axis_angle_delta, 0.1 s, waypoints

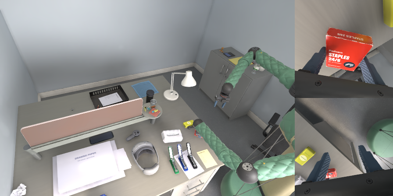R 518 -399 222, 1 0 -100, -100 4 -1, 62. L 669 -204 55, -38 -29 -88, -23 -89 39, 70. Base. Camera 1187 809 1345, -1 -74 -68, -100 -5 7

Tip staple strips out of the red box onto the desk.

right position: 0.0 0.0 0.0; rotation: 0.71 -0.71 0.01 0.1
left position: -0.9 -0.3 0.1; rotation: 0.61 -0.77 0.19 23.3; gripper: 6.5
base: 0.0 0.0 0.0
